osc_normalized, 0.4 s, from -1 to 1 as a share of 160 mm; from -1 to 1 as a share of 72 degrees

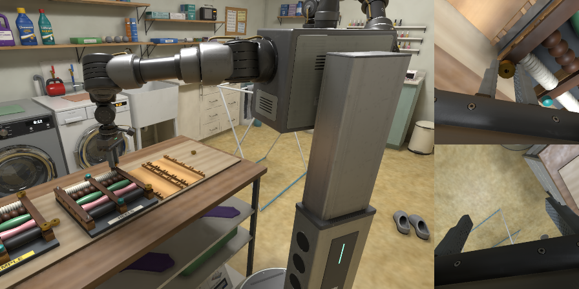R 339 -187 453, 0 0 -100, 0 100 0, 110. L 426 628 84, 0 0 -100, -85 52 0, 23. Base. Camera -610 589 582, 85 -34 -40, -36 -93 1

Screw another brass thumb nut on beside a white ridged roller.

[0.000, 0.000, 0.000, 0.000, 0.000, 0.000, -1.00, 0.000, 0.002, -0.024, 0.000, 0.000, -0.083, 1.00, 0.000, 0.000, 0.000]
